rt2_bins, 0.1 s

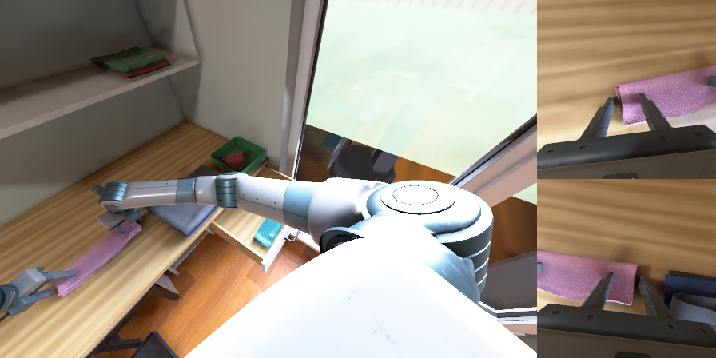R 710 193 823, 33 28 -90, 37 -92 -15, 58. L 626 423 823, 43 -3 -90, 24 -96 15, 58. Base. Head -38 50. Camera 117 -44 1493, 50 -40 -77, -61 -79 0

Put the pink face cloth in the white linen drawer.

0 128 128 127 128 128 128 140 128 128 127 128 128 128 140 128 128 128 128 128
